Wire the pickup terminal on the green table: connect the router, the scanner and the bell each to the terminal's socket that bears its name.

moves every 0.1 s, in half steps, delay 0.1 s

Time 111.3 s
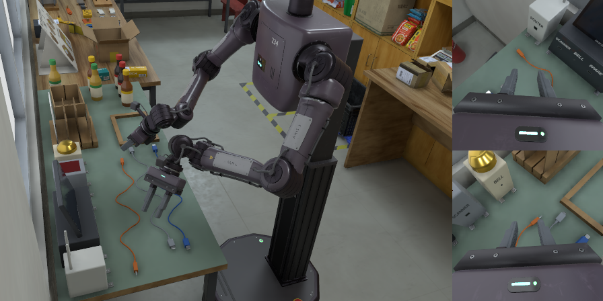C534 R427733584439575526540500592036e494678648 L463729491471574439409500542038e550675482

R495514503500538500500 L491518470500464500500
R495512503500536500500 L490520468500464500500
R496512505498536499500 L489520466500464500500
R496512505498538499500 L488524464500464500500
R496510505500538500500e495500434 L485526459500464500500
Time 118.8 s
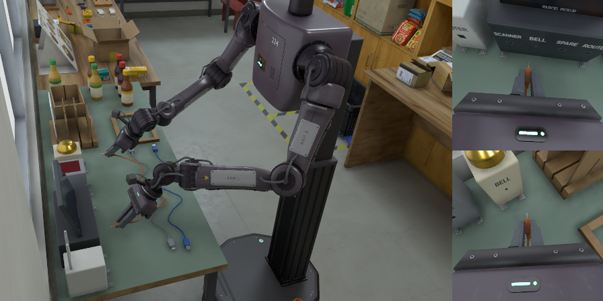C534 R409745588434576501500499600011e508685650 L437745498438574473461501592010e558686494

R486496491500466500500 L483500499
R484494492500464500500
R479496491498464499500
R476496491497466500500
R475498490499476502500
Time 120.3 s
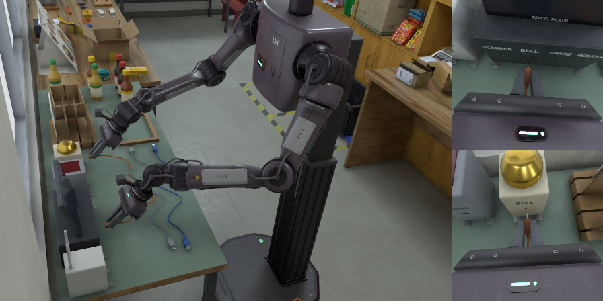C534 R395745582439575476463500593011e500682646 L429745496437574475463500593010e552684496

R481496492 L479496491
R472496490 L475494487
R463494485e470492460 L464494484
R459492484e472490459 L457492483499498502500
R460492485 L460492483
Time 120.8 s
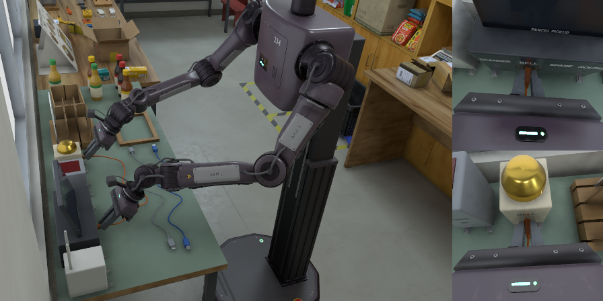C534 R391745580441577477462499593011e495680640 L425745494440576475463501593011e544681498

hold
R466492488
hold
hold
R468492489 L469492487
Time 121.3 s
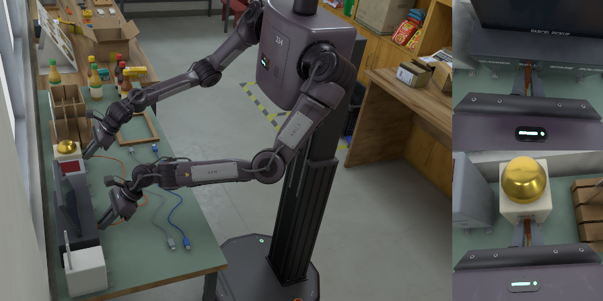C534 R391745580441577477463499593011e494680639 L425745494440576475463501593010e543681499

R479494494 L479494491
R491496498 L493496496
R497498500 L498496499
R502498501 L503496500
R502498501 L503496500
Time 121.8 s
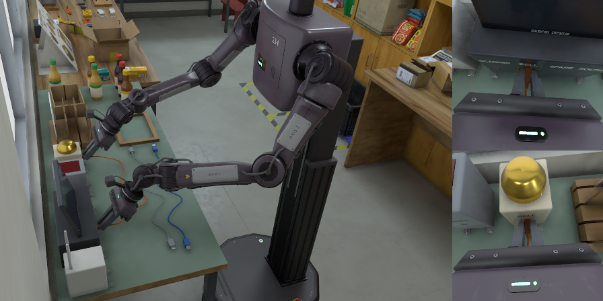C534 R391745580440576476463499593011e496681642 L425745494439575475463501593010e546682497

hold
hold
R502498501499500502517 L503496500500500503517
hold
hold
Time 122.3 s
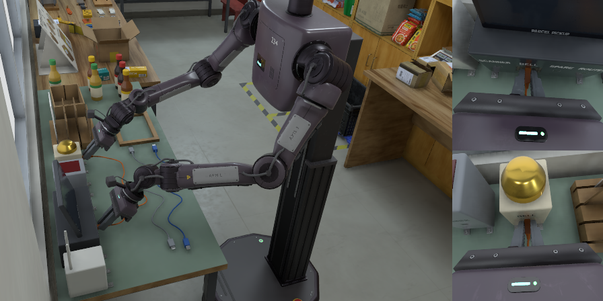C534 R391745580439576476463500593011e497681643 L425745494438574475463500593016e547682497

hold
hold
hold
R512486505 L512488502e505506504
R530468511500502500500 L529470508500498500500
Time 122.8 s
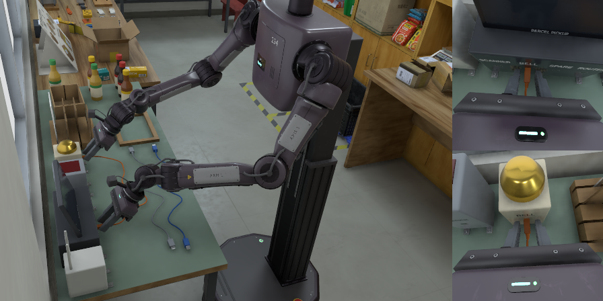C534 R392745581439575476463500593028e498681644 L426744495437574475463500593027e549683497

R546460520500510500505 L541464510500488500503
R558472530500524500500 L545472506500476500500
R557488534500534500508 L540486502500468500500
R549502532500538500500e531510513 L533494498501464498500
R540504527500538500510e520508504 L528500497501464498500
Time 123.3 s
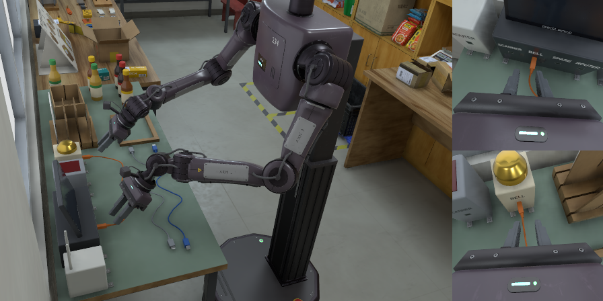C534 R405739589435575490485500599035e508684653 L437738496445574462443500582030e554685496

R534504525500538500500e506504499 L527502496501464498500
R529502521500538500500 L529500496500464500503
R528502520500538500500 L531500497500464500500
R526500519502538501500 L531500497500464500500
R526502519503538500500 L531500497501464498500
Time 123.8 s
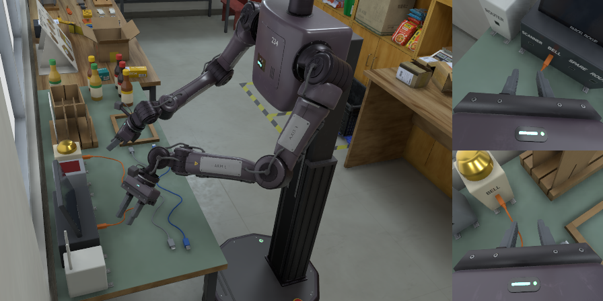C534 R413740595436576514521500598038e507684653 L444739495461575446419499558033e548683497

R523500519500538500500 L531502497501464498503
R524500517500540500500 L534502499501464498500
R524500517500540500503 L538500500501464498500
R524500515500538500500 L540500499501464498500
R524500515501538498500 L542502499500464500500
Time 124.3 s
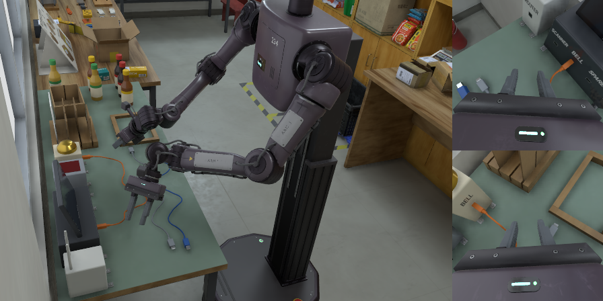C534 R419741600445576536555501584038e500681649 L453740495482576438404500527036e542680499

R524500515501538498500 L546502501500464500500
R524500515500538500503 L550502499501464498503
R525500513500538500500 L553502502501464498500e486492507
R525500513500538500500 L558504501501464498500e489494501
R525500513500538500500 L563504502501466498500e495494493
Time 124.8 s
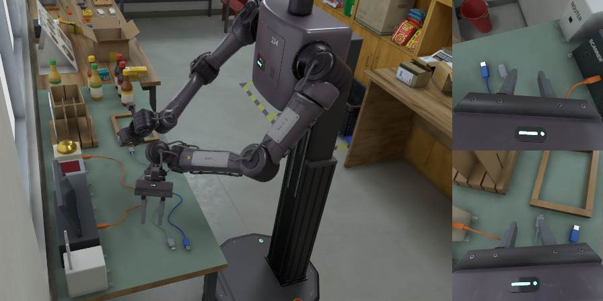C534 R425742604462576553581500558041e494679643 L467741496504577436400500493039e538678499

R524500512500534500500 L560502503500468500500
R519500508500528500500 L554502503500472500500
R513498506500518500500 L539502503500482500500
R506496502500508500500 L518498500
hold
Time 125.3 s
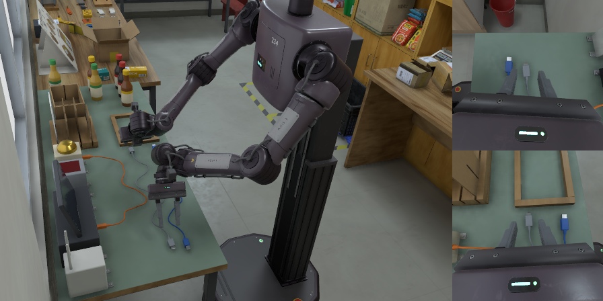C534 R429742606474576560592500539041e492678640 L478742496517577438404500473039e539677495

R503500500 L502498501501500498500
hold
R503498500
hold
hold
R501498498
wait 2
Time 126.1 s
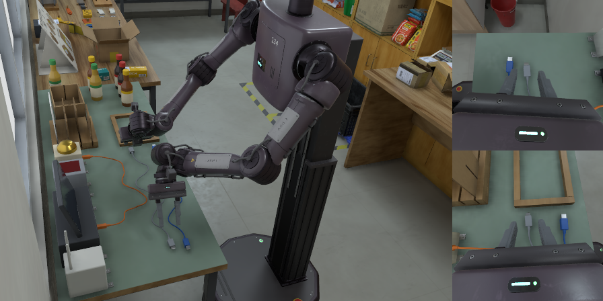C534 R429742606474576560592500539041e492678640 L478742496518577438404501473039e539677495

hold
R498520512 L507532482500500503500
R494542523498500499500 L511564468
R493550528 L514566473
R494546523500498500500 L510548485
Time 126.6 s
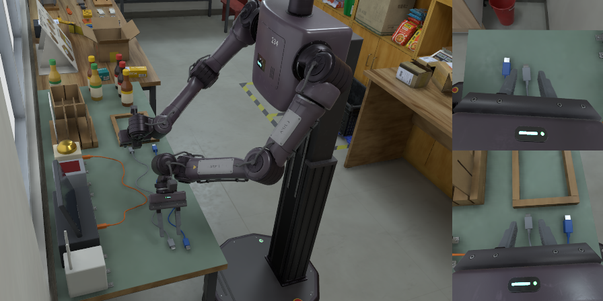C534 R427749610475577559592500539041e496682638 L479752492517577439404500473039e544682501

R496538515e516514474 L505526494
R501524506e510510475
R503510500
hold
hold
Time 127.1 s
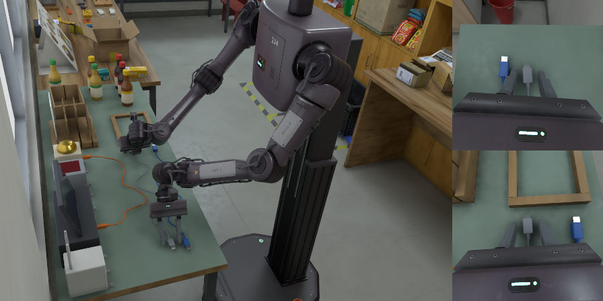C534 R427756611474576559592500540041e499684634 L479756491517577439404500473039e545683503

R502498501500500500460 L503498500500500500460
hold
hold
hold
hold
hold
